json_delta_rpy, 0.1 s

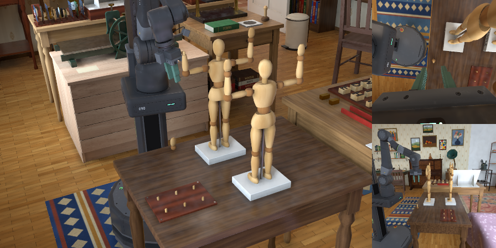R 411 32 1045, -7 18 -98, 93 36 0, 33. Base. Camera 1894 -256 1638, -87 19 -46, 24 97 -5

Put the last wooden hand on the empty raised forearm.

{"arm": {"position": {"x": -0.3, "y": -5.1, "z": -25.9}, "rotation": {"roll": 0.6, "pitch": 0.1, "yaw": 0.2}}}
